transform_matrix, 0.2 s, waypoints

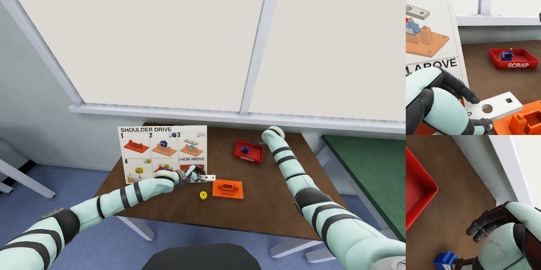R 553 -446 89, -21 -28 -94, 80 -59 0, 35, tips 13 15 104, 18 63 105, 3 64 105. L 424 -36 93, -14 -73 -67, -98 18 0, 13, tips 14 -21 104, 14 -56 106, 6 -38 53. Base. Camera 85 -7 676, 73 -5 -68, -7 -100 0
right matrix: 0.557 0.804 -0.209 0.553 0.754 -0.595 -0.279 -0.446 -0.349 -0.002 -0.937 0.089; gripper: 0.035; thumb: 0.013 0.015 0.104; index: 0.018 0.063 0.105; middle: 0.003 0.064 0.105
left matrix: -0.120 -0.983 -0.135 0.424 -0.656 0.181 -0.732 -0.036 0.745 0.001 -0.667 0.093; gripper: 0.013; thumb: 0.014 -0.021 0.104; index: 0.014 -0.056 0.106; middle: 0.006 -0.038 0.053
base: 0.000 0.000 0.000

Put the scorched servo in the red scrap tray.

right matrix: 0.525 0.801 -0.288 0.543 0.706 -0.599 -0.379 -0.463 -0.476 -0.004 -0.880 0.088
left matrix: -0.125 -0.983 -0.137 0.423 -0.655 0.185 -0.733 -0.035 0.745 -0.002 -0.667 0.093; gripper: 0.000; thumb: 0.016 -0.041 0.098; index: 0.016 -0.036 0.097
base: 0.001 0.001 -0.001
